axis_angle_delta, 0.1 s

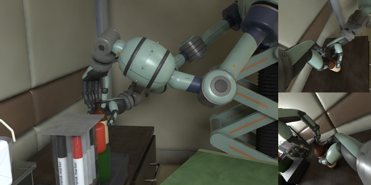R 578 327 83, -9 93 -37, 100 10 0, 37, tips 16 20 124, 24 72 125, 7 72 125, -10 43 56. L 576 331 145, -1 1 -100, -70 71 2, 18, tips 19 -30 124, 20 -65 126, 4 -62 125, -12 -57 122. Camera 256 1283 391, 20 -96 -21, -98 -19 -3

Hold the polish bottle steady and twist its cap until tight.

right position: 0.0 -0.1 -0.1; rotation: -0.61 0.23 -0.76 0.1; gripper: 2.2; thumb: 0.1 3.6 -1.3; index: -0.2 -1.8 -0.5; middle: -0.1 -1.8 -0.6; ring: 0.0 0.0 0.0
left position: 0.0 0.0 0.1; rotation: -0.03 0.02 -1.00 18.8; gripper: 0.2; thumb: -0.2 -2.8 -1.1; index: 0.0 2.0 -0.7; middle: 0.1 0.7 -0.3; ring: 0.0 -0.1 0.0
